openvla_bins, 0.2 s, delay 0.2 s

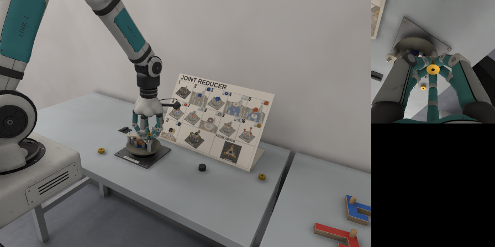R -134 40 945, -6 90 44, -78 23 -58, 20, tips 0 -18 146, 17 -6 146, 11 15 146, -11 14 146, -17 -6 146. Base. Camera 565, 5 -90 -43

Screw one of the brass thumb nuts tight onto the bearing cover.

128 129 130 128 128 128 8 128 128 128 128 128 128 128 128 128 128 128 128 128 128 128 128 128 128
